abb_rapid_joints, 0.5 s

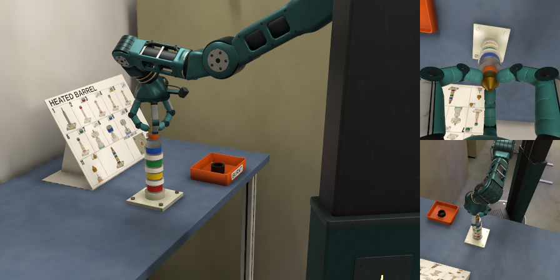R joints -60 51 46 -39 -111 -75, 393 423 205, 0 0 -100, -58 82 0, 23, tips 0 -20 136, 17 10 136, -17 10 136. Torso joints 840. Base. Camera -1011 436 652, 94 -11 -32, -12 -99 0
MoveAbsJ [-60.5,51.4,45.8,-38.6,-111.5,-74.8], vmax, fine, tool0;
g_MoveTo 23.4;
Set_thumb [0.0,-20.4,136.1];
Set_index [16.9,9.8,135.9];
Set_middle [-17.5,10.1,136.2];
Set_torso [839.7];
Set_base [0.0,0.0,0.0];

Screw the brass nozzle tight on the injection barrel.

MoveAbsJ [-60.7,39.0,70.6,-37.5,-94.0,-116.3], vmax, fine, tool0;
g_MoveTo 29.0;
Set_thumb [0.0,-23.1,135.2];
Set_index [18.9,10.7,135.9];
Set_middle [-19.4,11.0,136.2];
